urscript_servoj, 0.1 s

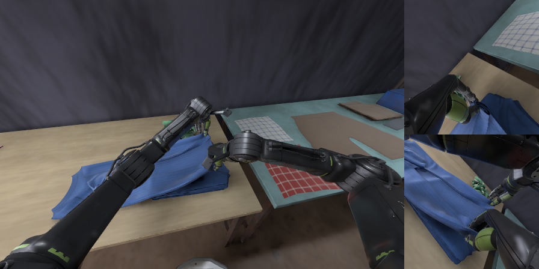R joints 73 37 -75 124 50 -81 57, 431 -52 931, -1 0 -100, 89 45 -1, 0, tips 17 43 124, 22 58 125, 4 57 126, -12 51 122, -28 52 109. L joints 68 -1 -51 60 25 -82 40, 648 -19 931, -1 0 -100, -100 7 1, 1, tips 16 -31 124, 22 -47 125, 8 -47 125, -13 -47 122, -28 -49 109. Torso joints 391. Base. Head 0 40. Camera 109 -1 1369, 76 0 -65, 0 -100 0
servoj([1.2699, 0.6512, -1.3108, 2.1652, 0.8789, -1.4052, 0.9872]) # right
rq_move(255) # right
set_thumb([0.017, 0.043, 0.124]) # right
set_index([0.022, 0.058, 0.125]) # right
set_middle([0.004, 0.057, 0.126]) # right
set_ring([-0.012, 0.051, 0.122]) # right
set_little([-0.028, 0.052, 0.109]) # right
servoj([1.1922, -0.0242, -0.8820, 1.0494, 0.4387, -1.4255, 0.6927]) # left
rq_move(252) # left
set_thumb([0.016, -0.031, 0.124]) # left
set_index([0.022, -0.047, 0.125]) # left
set_middle([0.008, -0.047, 0.125]) # left
set_ring([-0.013, -0.047, 0.122]) # left
set_little([-0.028, -0.049, 0.109]) # left
set_torso([0.391])
set_base([0.000, 0.000, 0.0000])
set_head([-0.0002, 0.6987])

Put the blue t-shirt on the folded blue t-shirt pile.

servoj([1.2322, 0.6849, -1.3297, 2.1684, 0.8323, -1.3612, 0.9750]) # right
set_thumb([0.020, 0.074, 0.106]) # right
set_index([0.020, 0.041, 0.117]) # right
set_middle([0.005, 0.045, 0.120]) # right
servoj([1.2025, -0.0275, -0.9568, 1.0109, 0.4756, -1.3706, 0.7398]) # left
rq_move(255) # left
set_thumb([0.019, -0.064, 0.110]) # left
set_index([0.018, -0.029, 0.115]) # left
set_middle([0.005, -0.038, 0.120]) # left
set_ring([-0.013, -0.046, 0.122]) # left
set_base([0.000, 0.000, 0.0001])
set_head([0.0015, 0.6985])
